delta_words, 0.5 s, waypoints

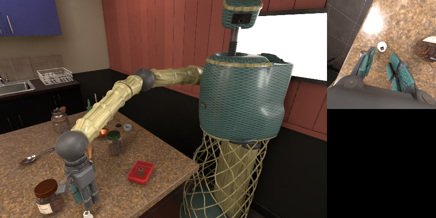R -275 548 436, 1 100 0, -85 1 52, 42. Base. Camera 637, 0 41 91, 100 0 0

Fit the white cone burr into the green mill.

R left 9 down 6 near 11 cw 2 tipleft 1 B500500500
